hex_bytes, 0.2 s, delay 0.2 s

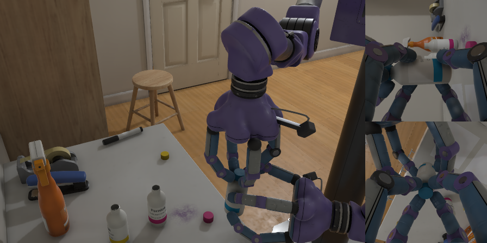R 109 449 526, -1 100 0, -99 -1 -15, 21, tips 0 -22 177, 21 -3 178, 4 19 177, -19 4 177. L 112 518 525, -95 3 30, 23 71 67, 54, tips 0 36 178, 36 1 177, -2 -37 178, -38 -1 178. Camera 623, 0 53 85, 100 1 0

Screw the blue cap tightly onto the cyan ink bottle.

8027FF7EC80C8117F1DF48008128008008008007FA8188007EE7FB800800800800800800800CCF8008017F4800800800800800800800800800
